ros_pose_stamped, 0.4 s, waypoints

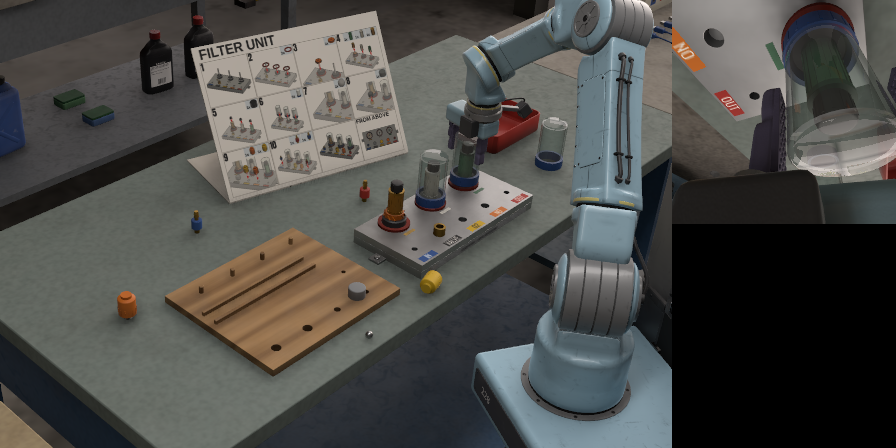R 10 -526 953, -1 -1 -100, 35 -94 1, 63. Base. Camera 802 1040 1918, -26 -80 -55, -96 29 4
pose: {position: {x: 0.0096, y: -0.5258, z: 0.9535}, orientation: {x: 0.984, y: 0.179, z: -0.006, w: 0.004}}
gripper: {position: 0.0629}
base: {forward: 0.0000, left: 0.0000, turn_left: 0.000}

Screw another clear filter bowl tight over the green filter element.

pose: {position: {x: -0.0068, y: -0.5419, z: 0.9528}, orientation: {x: 0.829, y: 0.559, z: -0.006, w: 0.000}}
base: {forward: -0.0002, left: -0.0001, turn_left: 0.000}
